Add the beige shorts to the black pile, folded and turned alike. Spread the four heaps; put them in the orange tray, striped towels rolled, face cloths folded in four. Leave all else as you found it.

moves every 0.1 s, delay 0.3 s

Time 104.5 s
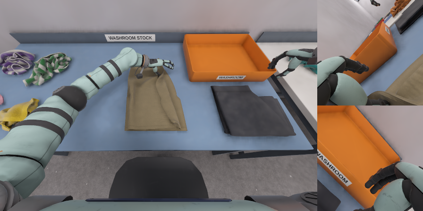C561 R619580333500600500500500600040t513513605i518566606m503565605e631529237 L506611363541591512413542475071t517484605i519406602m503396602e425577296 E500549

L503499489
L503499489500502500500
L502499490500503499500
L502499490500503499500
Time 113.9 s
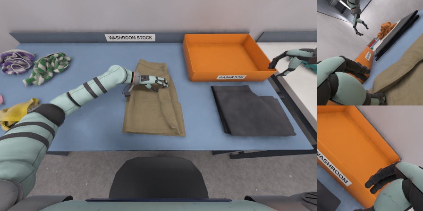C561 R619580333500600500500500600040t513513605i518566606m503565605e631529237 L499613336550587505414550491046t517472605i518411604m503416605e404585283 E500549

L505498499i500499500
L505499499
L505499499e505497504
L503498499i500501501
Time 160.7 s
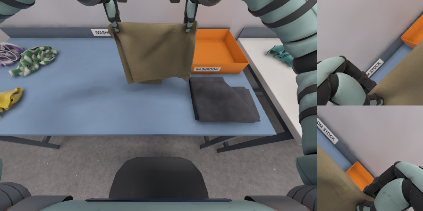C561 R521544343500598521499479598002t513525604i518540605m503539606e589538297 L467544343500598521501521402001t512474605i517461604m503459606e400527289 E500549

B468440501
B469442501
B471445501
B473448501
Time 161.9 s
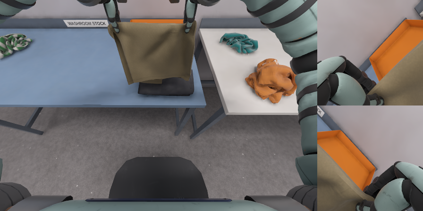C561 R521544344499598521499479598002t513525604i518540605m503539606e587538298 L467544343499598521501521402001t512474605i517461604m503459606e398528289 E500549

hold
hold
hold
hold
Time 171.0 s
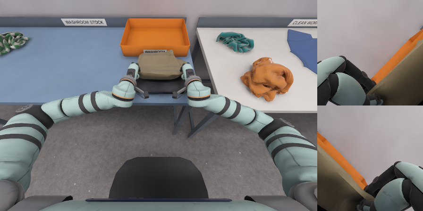C561 R528597349495573568495432573002t514526604i518541605m503539606e600592273 L474597349505573568495568427001t512474605i517461604m503459606e399583281 E500549

R500506490502500500500 L500506490502500500500e499505495
R500506489502500500500 L500506489502500500500e499506495
R500506489502500500500 L500506489502500500500
R500505490 L500505490502500500500
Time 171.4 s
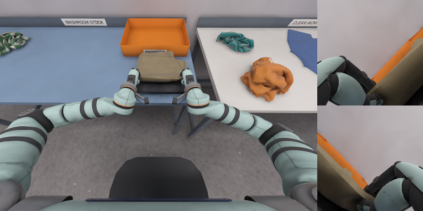C561 R528601345495571570495430571002t514526604i518541605m503539606e601595269 L474601345505571570495570429001t512473605i517461604m503459606e398585278 E500549

R500505490501500500500 L500505491502500500500
R500503491502500500500 L500504491
R500503492502500500500 L500503492502500500500
R500503492502500500500 L499503492
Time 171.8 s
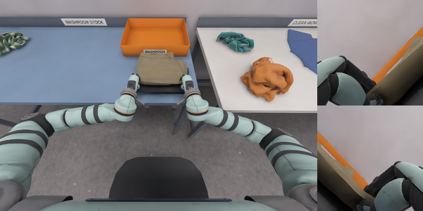C561 R528604341495570572495428569002t514526604i518541605m503539606e601598266 L474604341505569572495572431001t512473605i517461604m503459606e398588275 E500549

R501503492 L499503492501500500500
R501503492501500500500e502500497 L500503493502500499500
L500501495
R500499498
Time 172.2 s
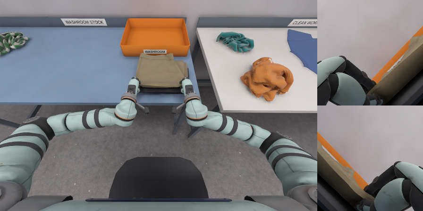C561 R528606338495567574495426567002t514526604i518541605m503539606e602600263 L474606338505568573495574432001t512473605i517461604m503459606e397591273 E500549

L500499499
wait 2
R500499497 L500498496
R500498495 L500498494
R500498493 L500498494
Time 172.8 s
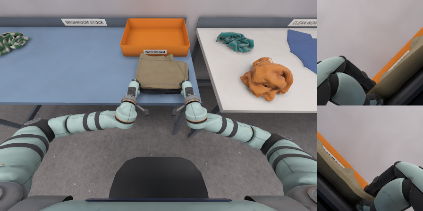C561 R528607337495567574495426567002t514526604i518541605m503539606e602600262 L474607337505567574496575434001t512473605i517461604m503459606e397592272 E500549

R501498493 L500498494
hold
hold
hold
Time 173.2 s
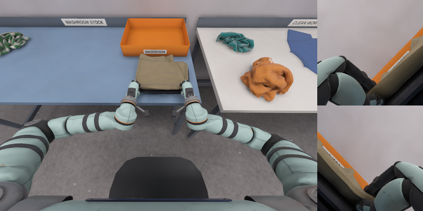C561 R528607335494567574495426567002t514526604i518541605m503539606e602600261 L474607335505567574496575434001t512473605i517461604m503459606e397593271 E500549

R500498499t504536482i497477487m502488492 L499498499t505462480i497521487m501512492
R500497499t501520492i499493496m500502497 L499497498t503479491i499505496m501499497
R500496498t499499499i500512500m500514500 L500497498t501501499i500485501m500484501
R500496498t499491500i500518501m500517500 L500496498t500509500i500479501m499481500
R500496499t499488500i500520499m501516499 Lt500513500i501480499m499483499e500496504
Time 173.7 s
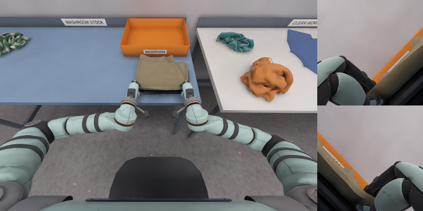C561 R528607334494567574495426567002t514526604i518541605m503539606e603601261 L474606335505567574496575434001t512473605i517461604m503459606e397593271 E500549

R500496499t499489501i500514499m501513499 L500497499i500486499m500490499
R500497499t500496500i500505499m501506499 L500496499t500505500i500495500m500497500
R500497499m500502500 L500496499t500501501i500500501
R500497498t500501500i500498500 L500497499i500502501
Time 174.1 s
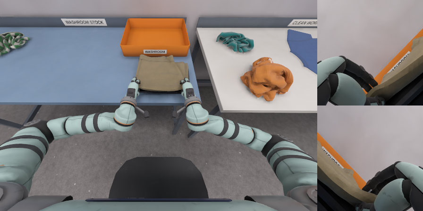C561 R528606334495567574495426567023t513521604i518557606m503555605e602601261 L474606334505567574496575434024t513479604i518443605m503441605e397592271 E500549

Rm500500501 Lt500499500m500501500
hold
hold
hold
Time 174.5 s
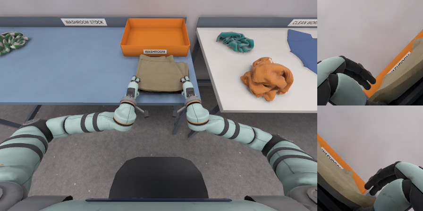C561 R529605334495567574495426567032t513517604i518562605m504561605e603600261 L474605334505567574496575434033t513484605i518438605m503438605e397592272 E500549

R500498495 L499498495
R501496491 L499497491
R502496490 L499496490
R502496490 L499496489
R501497490e502499497 L498496489
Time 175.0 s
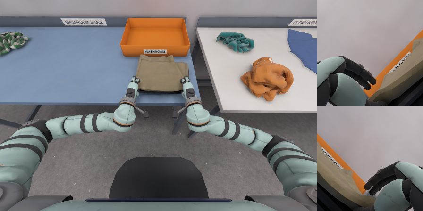C561 R529605333494567574495426567032t513517604i518561605m504561606e603601260 L473605333505567574496575434032t513483604i518439605m503439605e396592271 E500549

R501497490e502499497 L498496490
R501496490e502501496 L499497490
R502495490e503500497 L498496490499500500500
R505488492496497500500 L495489492496503501500
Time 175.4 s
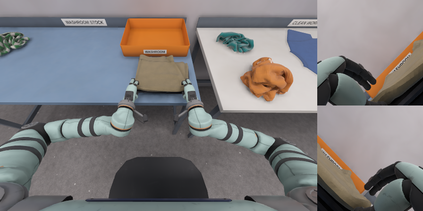C561 R529604329494567574495426567032t513517604i518561605m504561606e604601258 L473603329505567574496575434031t513483604i518439605m503439605e395593269 E500549

R507481494492493499500 L493481494492507502500
R507479494491492498500 L493478495491508502500e480469506
R507480495491492498500e515480504 L496479494491509502500e485477502
R504485496493494499500e500507491 L505481492491509501500e509536475
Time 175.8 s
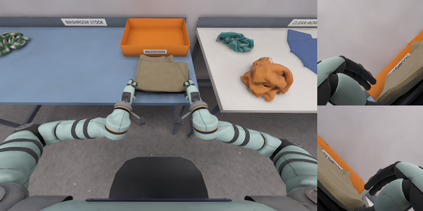C561 R531600325492570571492429570032t513517604i518561605m504561606e606600257 L471600325507570571492571430031t513483604i518439606m503439605e393592268 E500549

R502491497e486528481 L497486496494505500500e535581446
R502495498e488521486 L487492500e544573445
R501498499e496506495 L490497500500499501500e535541467
Re499501499
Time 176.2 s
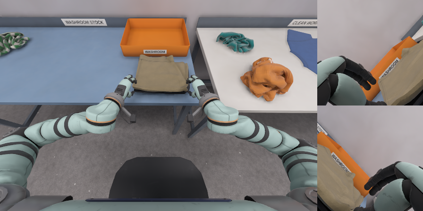C561 R533594323487578561483438576032t512517604i518561605m504561606e611595257 L472592322514580559481561423031t513483604i518439606m503439605e390591264 E500549

hold
hold
hold
B500501500
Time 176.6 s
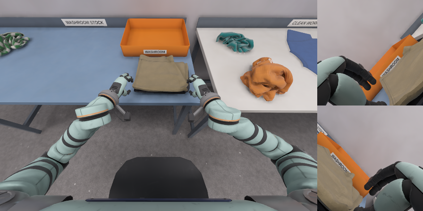C561 R533593323487578561483438576032t512517604i518561605m504561606e608600253 L468592323514580558481560422031t513483604i518439606m503439605e403611250 E500549

L500498499 B500504500
B501509500
B502515500
B502520500
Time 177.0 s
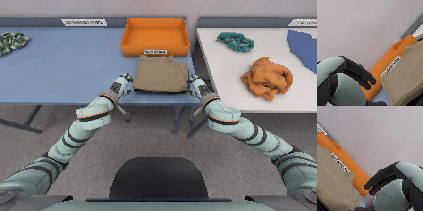C561 R533593323487578561484437576032t512517604i518561605m504561606e608600253 L468592323513580558481560422031t513483604i518439606m503439605e403611249 E500549

B502524500
B503528500
B504533500
B504538500
